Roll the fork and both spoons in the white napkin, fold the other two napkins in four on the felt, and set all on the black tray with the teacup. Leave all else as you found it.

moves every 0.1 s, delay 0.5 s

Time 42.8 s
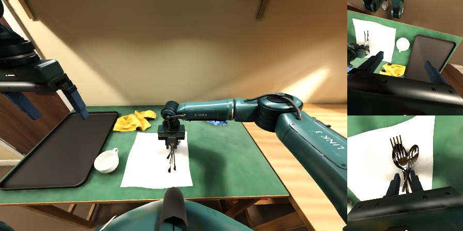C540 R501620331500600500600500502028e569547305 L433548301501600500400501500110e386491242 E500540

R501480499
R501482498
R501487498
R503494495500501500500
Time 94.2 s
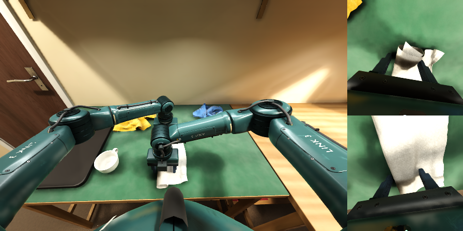C540 R493625305500600500600500500071e566552305 L495625347502600500600498500071e434558303 E500540

hold
L500500500500500500497
hold
R500500500500500501497 L500500500500500500497
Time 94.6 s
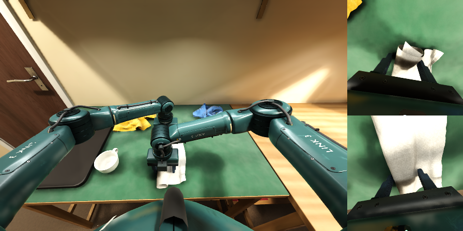C540 R493625305500600500600500500063e566552305 L495625347502600500600498500065e434558303 E500540

hold
R500500500499500500497 L500500500500500500497
hold
R499500500500500500497
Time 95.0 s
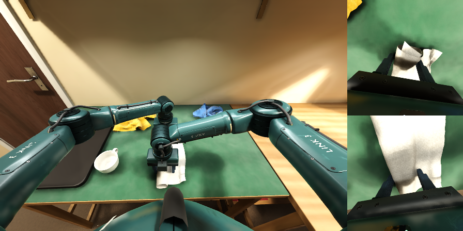C540 R493625305500600500600500500062e566551305 L495625347502600500600498500062e434558303 E500540

hold
R500500500500500500497
hold
R500500500500500500497 L499500500500500500497
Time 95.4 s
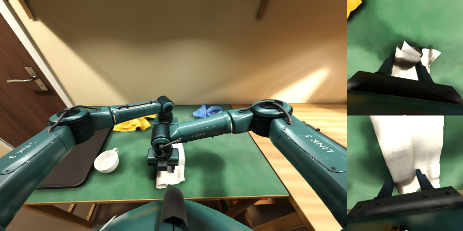C540 R493625305500600500600500500057e566552304 L495625347502600500600498500056e434558303 E500540

hold
R500501500500500500497 L500500500
Re498496501 L501500500500500500497
hold
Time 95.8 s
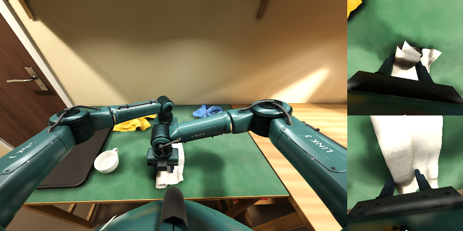C540 R493625305500600500600500500051e566552305 L495625347502600500600498500056e434558303 E500540

L500500500500500500497
hold
L500500500500500500497
hold
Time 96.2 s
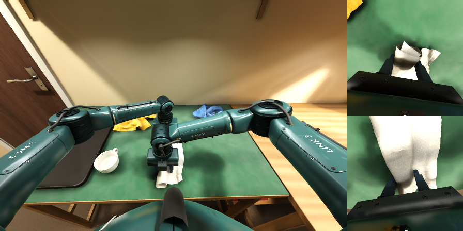C540 R493625305500600500600500500045e565551305 L495625347502600500600498500050e434558303 E500540

hold
R500500500500500500497 L500500500500500500497
hold
L500500500500500500497
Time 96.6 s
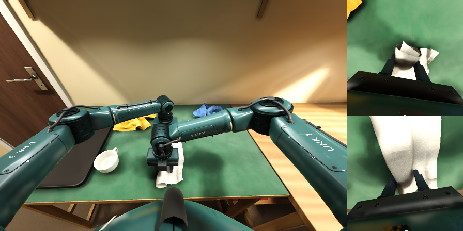C540 R493625305500600500600500500045e565550305 L495624347502600500600498500044e434558303 E500540

R500500500500500500497
L500500500500500500497
R500500500500500500497
hold
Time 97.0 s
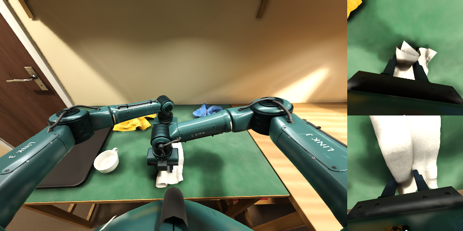C540 R493625305500600500600500500042e565550305 L495624347502600500600498500041e434558303 E500540

hold
R500500500500500500497 L500500500500500500497
hold
R500500500500500500497 L500500500500500500497
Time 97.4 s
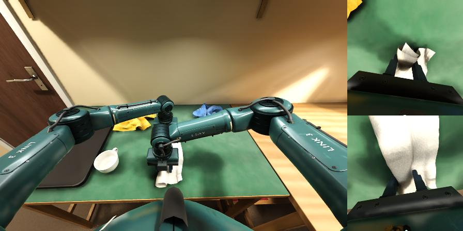C540 R493625305500600500600500500037e565550305 L495624347502600500600498500036e434558303 E500540

hold
R500500500500500500497
hold
R500500500500500500497 L500501500500500500497
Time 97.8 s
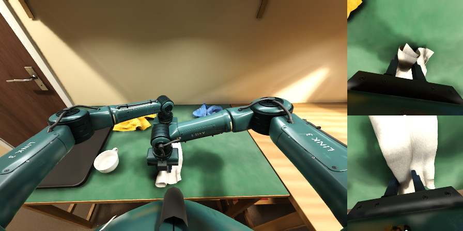C540 R493625305500600500600500500034e565550305 L495624347502600500600498500033e434558303 E500540

hold
R500501500500500500497 L500500500500500500497
hold
hold
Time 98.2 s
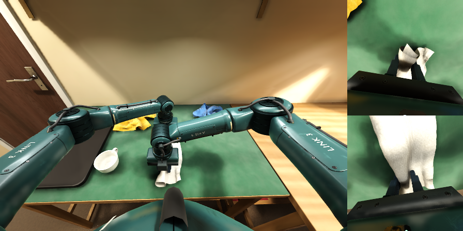C540 R493624305500600500600500500028e565550305 L495624346502600500600498500030e434558303 E500540

hold
R500501500500500500497
hold
R500501500500500500497
